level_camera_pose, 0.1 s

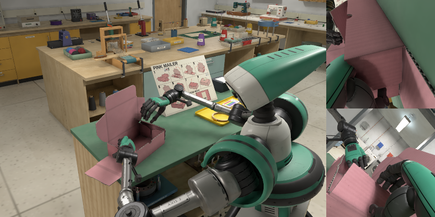R -61 622 1193, -54 74 -40, -42 -65 -63, 40, tips 15 21 124, 22 78 126, 4 74 125, -12 75 122, -28 77 109. L -197 697 1031, -69 49 53, -57 8 -82, 0, tips 18 -36 108, 19 -50 107, 6 -45 63, -10 -43 56, -22 -42 50. Base. Camera 734, 0 43 90, 100 0 0
R485655548446574460458435437040t500500500i500500500m500500500r500500500l500500500 L451674508431549553443508418000t500500500i500500500m500500500r500500500l500500500 B500500500

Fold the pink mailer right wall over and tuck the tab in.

R483660548448577463457439434049t500494501i499499500m500503500r500502500l500502500 L450676508430548553443507418001t503480488i504516487
